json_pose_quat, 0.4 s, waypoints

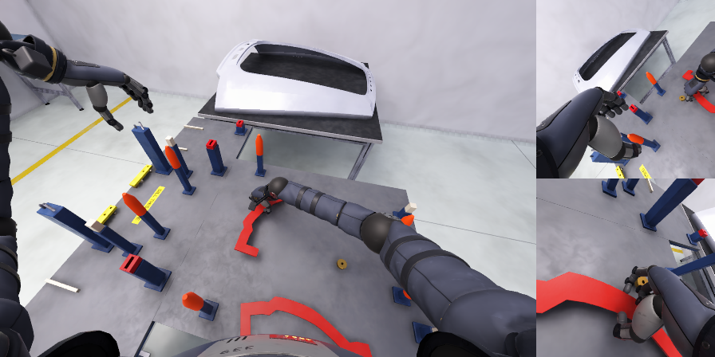R 563 28 34, -10 -8 -99, 76 64 -12, 19, tips 16 22 109, 24 67 108, 7 45 63, -10 43 56, -22 42 51. L 537 320 488, 7 -5 -100, -82 57 -8, 62, tips 15 -9 125, 21 -86 126, 4 -85 125, -12 -86 122, -28 -88 109. Base. Head 0 50. Camera 128 0 747, 64 0 -77, 0 -100 0
{"right": {"position": [0.563, 0.028, 0.034], "rotation": [0.027, -0.419, -0.906, 0.054], "gripper": 0.019, "thumb": [0.016, 0.022, 0.109], "index": [0.024, 0.067, 0.108], "middle": [0.007, 0.045, 0.063], "ring": [-0.010, 0.043, 0.056], "little": [-0.022, 0.042, 0.051]}, "left": {"position": [0.537, 0.320, 0.488], "rotation": [0.020, -0.463, 0.885, -0.037], "gripper": 0.062, "thumb": [0.015, -0.009, 0.125], "index": [0.021, -0.086, 0.126], "middle": [0.004, -0.085, 0.125], "ring": [-0.012, -0.086, 0.122], "little": [-0.028, -0.088, 0.109]}, "base": [0.000, 0.000, 0.000], "head": [0.001, 0.874]}

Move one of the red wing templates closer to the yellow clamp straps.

{"right": {"position": [0.563, 0.050, 0.020], "rotation": [0.028, -0.452, -0.890, 0.058], "gripper": 0.004, "thumb": [0.022, 0.044, 0.096], "index": [0.021, 0.047, 0.097], "ring": [-0.011, 0.043, 0.056], "little": [-0.021, 0.042, 0.051]}, "left": {"position": [0.536, 0.320, 0.488], "thumb": [0.015, -0.008, 0.125], "middle": [0.004, -0.086, 0.125]}}
